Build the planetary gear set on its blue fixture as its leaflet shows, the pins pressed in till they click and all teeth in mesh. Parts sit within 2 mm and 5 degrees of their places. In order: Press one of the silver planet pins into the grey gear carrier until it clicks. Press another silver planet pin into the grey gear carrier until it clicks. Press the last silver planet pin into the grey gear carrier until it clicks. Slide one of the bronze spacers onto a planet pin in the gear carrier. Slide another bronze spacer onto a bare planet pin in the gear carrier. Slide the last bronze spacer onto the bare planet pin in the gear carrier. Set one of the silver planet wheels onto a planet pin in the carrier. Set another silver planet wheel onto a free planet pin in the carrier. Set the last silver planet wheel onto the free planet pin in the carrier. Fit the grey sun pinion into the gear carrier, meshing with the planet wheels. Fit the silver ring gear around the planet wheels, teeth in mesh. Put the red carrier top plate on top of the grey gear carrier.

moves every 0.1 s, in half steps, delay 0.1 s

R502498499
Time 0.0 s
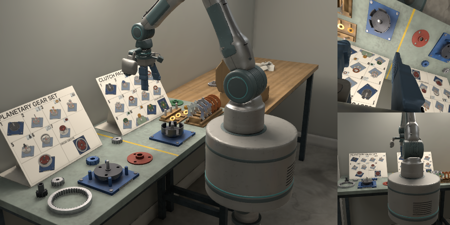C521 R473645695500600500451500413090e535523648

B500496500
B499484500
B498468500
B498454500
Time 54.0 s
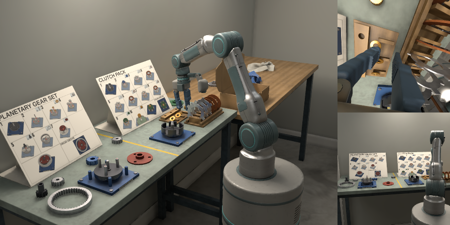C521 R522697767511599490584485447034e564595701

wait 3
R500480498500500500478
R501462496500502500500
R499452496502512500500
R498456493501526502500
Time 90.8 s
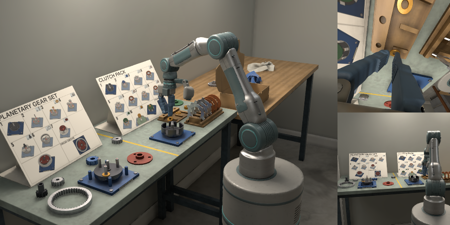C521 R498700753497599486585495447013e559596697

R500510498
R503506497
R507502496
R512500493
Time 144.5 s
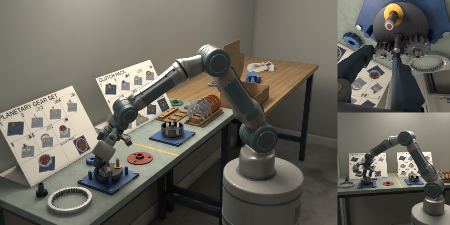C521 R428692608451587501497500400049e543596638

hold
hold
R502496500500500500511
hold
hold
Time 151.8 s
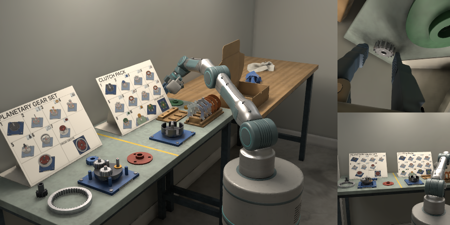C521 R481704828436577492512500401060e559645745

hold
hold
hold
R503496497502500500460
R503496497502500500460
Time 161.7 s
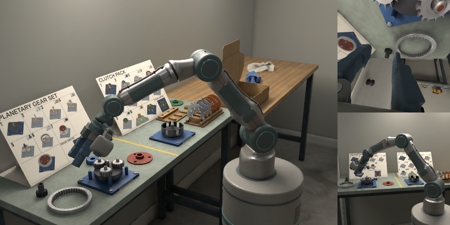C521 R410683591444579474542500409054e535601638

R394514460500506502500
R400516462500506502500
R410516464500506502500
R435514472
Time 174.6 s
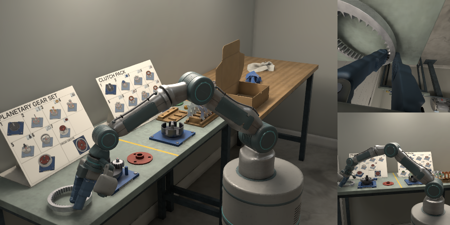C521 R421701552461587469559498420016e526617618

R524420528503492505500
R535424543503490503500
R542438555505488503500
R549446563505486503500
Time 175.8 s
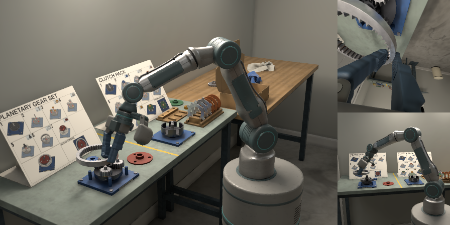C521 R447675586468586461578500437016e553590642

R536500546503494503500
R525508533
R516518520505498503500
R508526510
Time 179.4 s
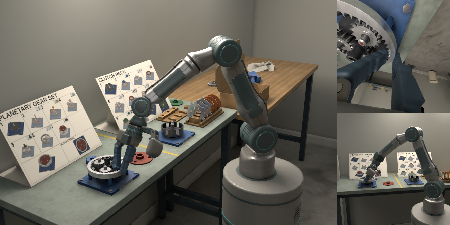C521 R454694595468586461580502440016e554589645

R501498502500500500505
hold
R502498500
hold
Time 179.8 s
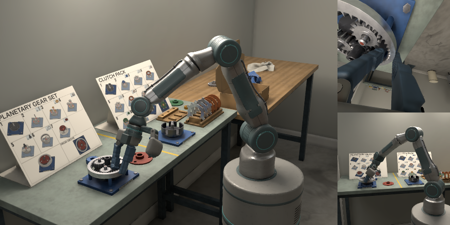C521 R454694595469586460580502441021e554590645

R504488501
R504474501
R505462505
R507458512500502500500
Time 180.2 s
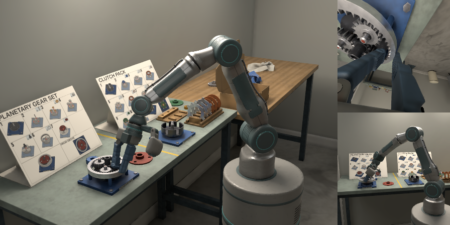C521 R454692595468586461580502440021e555589645

R512466536500510500500
R516480563500518498500
R521498583501526496500
R521508593501532496500
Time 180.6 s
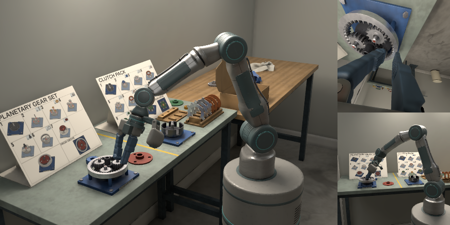C521 R455685602466587463576502435021e561587648

R521516593503536497500
R520518589503538497500
R520520587501538496500
R521520591501538496500
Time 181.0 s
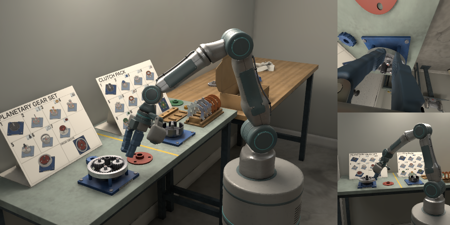C521 R459688621461588472559501419021e567584652

R521522591501534496500
R522522590501530496500
R518522572503522497500
R513518548502512499500
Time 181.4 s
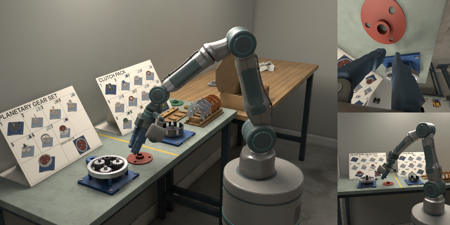C521 R463693639457589482537499407021e571583656

R507510524
R506502510
hold
hold
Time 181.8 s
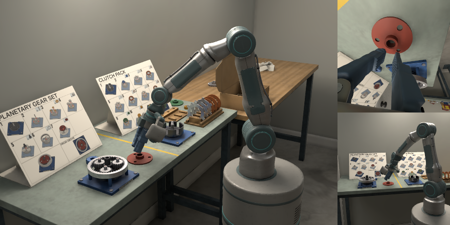C521 R464696646457589485532499405021e571583657

hold
hold
R502498500
R500498500
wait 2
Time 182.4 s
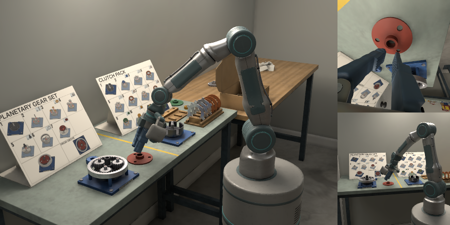C521 R464696646457589485532500405021e571583657

hold
R502498500500502500525
hold
hold
hold
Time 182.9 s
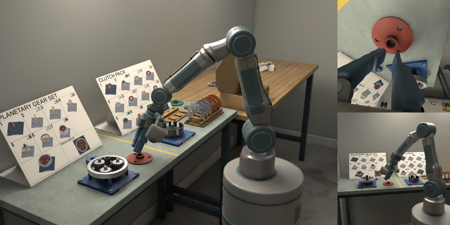C521 R464696646457589486531500405022e571583657

hold
hold
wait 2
R506508499500504500500
R507518498500508500500
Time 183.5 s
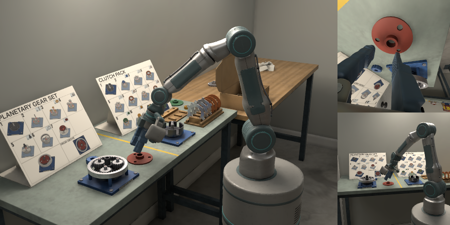C521 R464696646457589486531500405046e571583657

R507526498500510500500
R504526499500508500500
R504522501
R503516503
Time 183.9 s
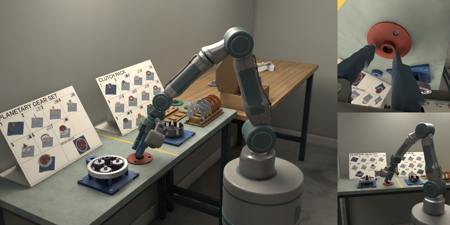C521 R465702646457589488525500403046e568584656

R503508503
hold
R502498500
hold
R502498500500500500460
R502496500500500502460
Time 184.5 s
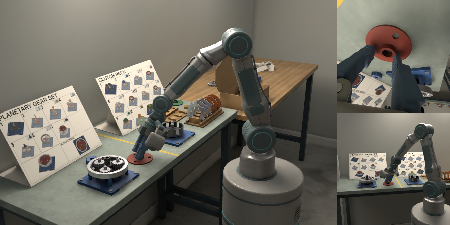C521 R465704646457589488525500403046e567584656

R502496500500500502460
hold
R502498500500502500465
hold
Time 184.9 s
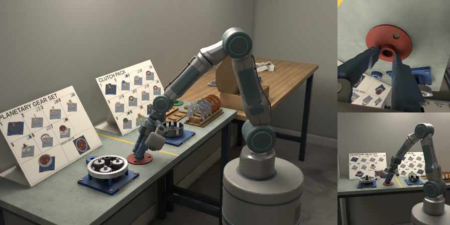C521 R465704646456589488525500403035e567584656

R502494500
R502478500
R502456499502498500500
R498426491502494500500
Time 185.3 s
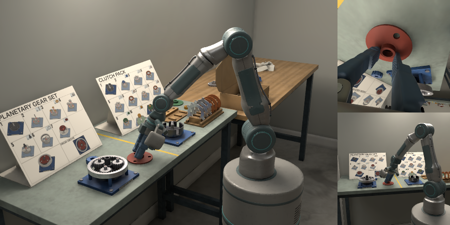C521 R465702646456589488525499403035e568584656

R492406482500490500500
R477406458500486500500
R462418433500480502500
R449440414501474502500
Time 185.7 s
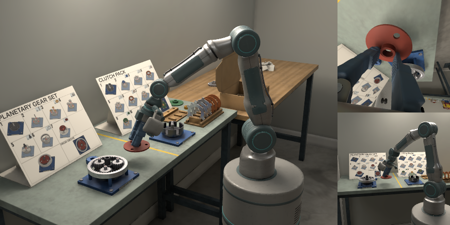C521 R462685640458589485532500405035e574583656

R445454405500472502500
R444468400500472502500
R444474400500474502500
R444482406500476502500
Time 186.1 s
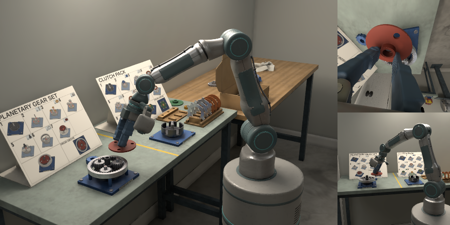C521 R450677620461589478550500413035e565585652

R450488416500480502500
R465500438500488502500
R480508462500494502500
R493506486
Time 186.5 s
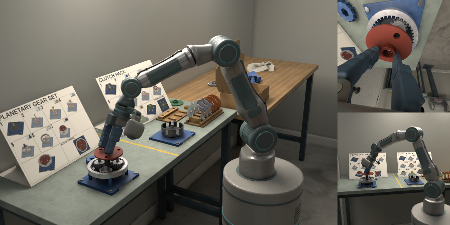C521 R441677604464589474560500420035e553590646

hold
hold
hold
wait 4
R502500500500496500500
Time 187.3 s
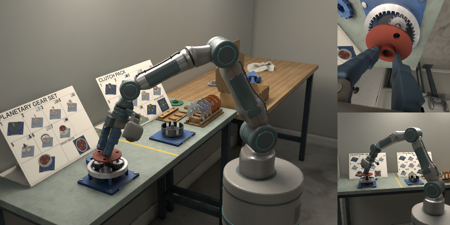C521 R440678603464589473560500420035e552590645

R502506499500492500500
R502510500
R504510501
R504510501
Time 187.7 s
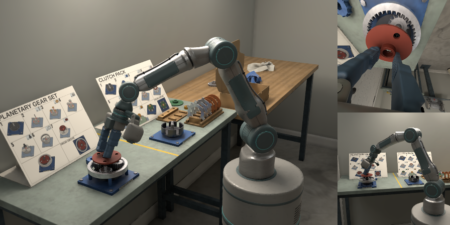C521 R440680603465589472563500422035e551591645

R504512501
R503512503
R503510503
R504508501
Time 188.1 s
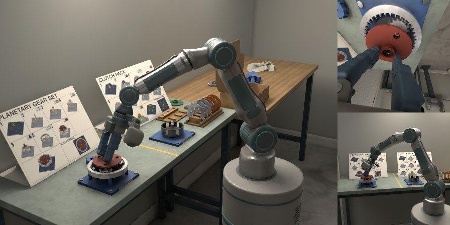C521 R440684603465589472563500422035e550592645

R504510501
R504510501
R504508501500500500500
R504500501
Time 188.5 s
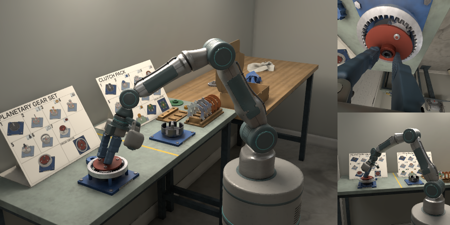C521 R440687603465589471563500422035e549592645

R502498500
hold
hold
R502494500
hold
hold
hold
R504494501
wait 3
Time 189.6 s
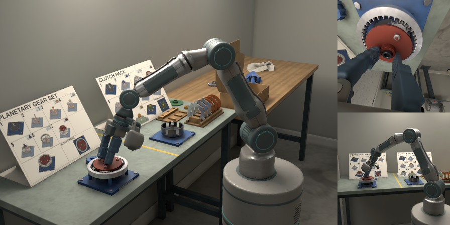C521 R440687603465589472563500423034e549592645

R502496500500500500510
R502496500500500500507
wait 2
R504496501
R504484501
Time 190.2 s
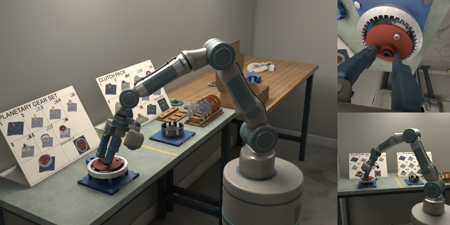C521 R440687603465589471563500423042e548592645

R506466499
R510444500
R521430505
R542424514
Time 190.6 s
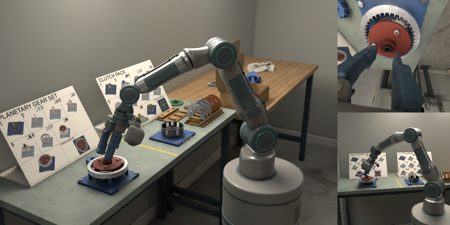C521 R441681603465589472563500423042e551591645

R560426523
R568434524
R565448522
R548464515
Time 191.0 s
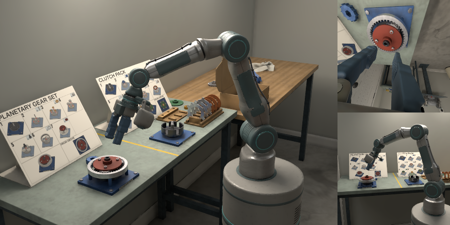C521 R451666607465589471563500423042e564585649

R530476511
R515488506
hold
hold
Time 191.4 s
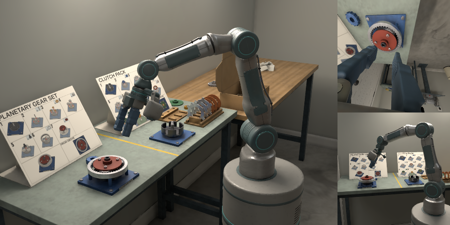C521 R458661609465589472563500423042e571583651

hold
hold
hold
hold
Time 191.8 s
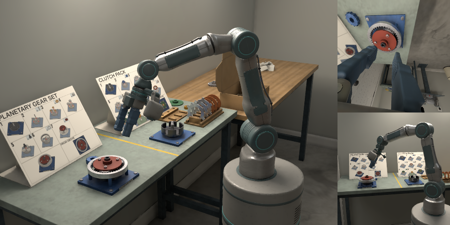C521 R458661609465589472563500423042e571583651

hold
hold
hold
hold
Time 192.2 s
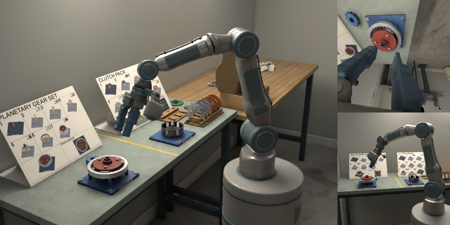C521 R458661609465589472563500423042e571583651

done
